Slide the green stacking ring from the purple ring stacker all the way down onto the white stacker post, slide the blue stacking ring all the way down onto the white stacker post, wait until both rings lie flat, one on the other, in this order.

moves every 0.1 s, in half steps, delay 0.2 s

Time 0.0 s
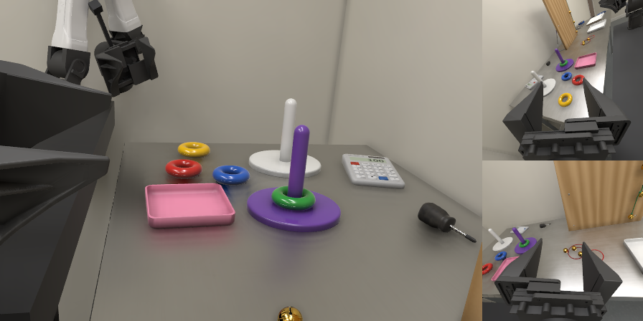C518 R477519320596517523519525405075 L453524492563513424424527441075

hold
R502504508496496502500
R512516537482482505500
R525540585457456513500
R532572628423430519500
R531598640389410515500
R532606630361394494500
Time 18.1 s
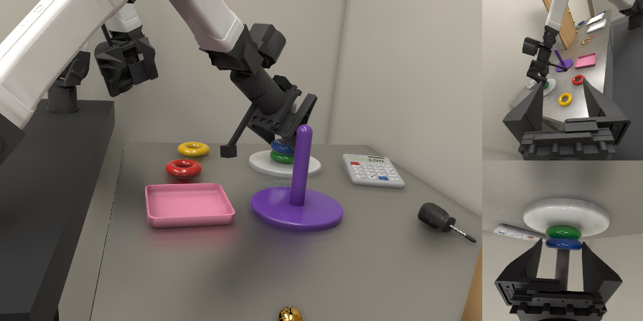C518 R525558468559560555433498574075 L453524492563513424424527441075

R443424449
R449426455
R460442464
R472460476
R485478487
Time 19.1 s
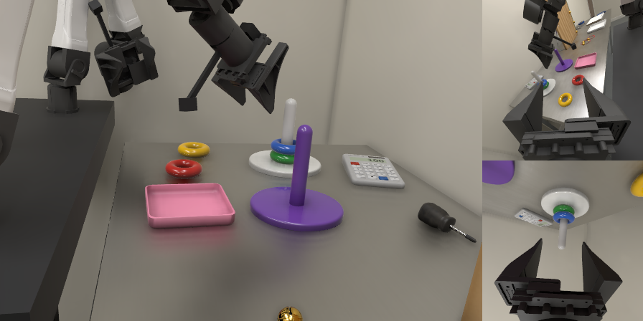C518 R510538455559560555433497574075 L453524492563513424424527441075

hold
hold
hold
hold
hold
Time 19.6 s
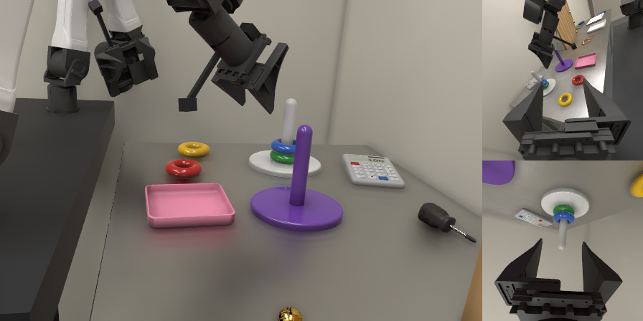C518 R510538455559560555433497574075 L453524492563513424424527441075

hold
hold
hold
hold
hold
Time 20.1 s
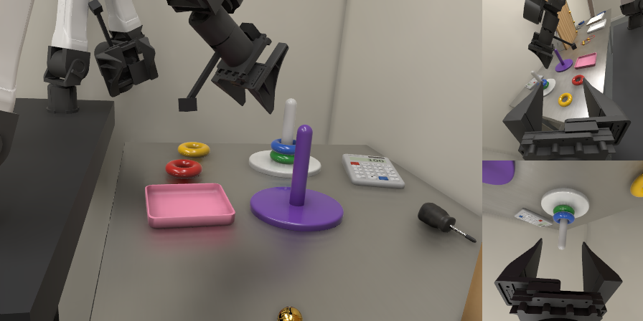C518 R510538455559560555433497574075 L453524492563513424424527441075

hold
hold
hold
hold
hold
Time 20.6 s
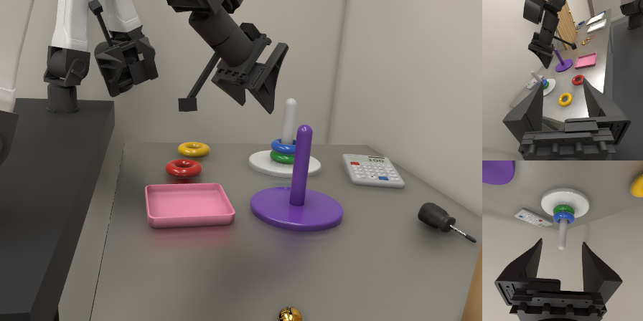C518 R510538455559560555433497574075 L453524492563513424424527441075

done
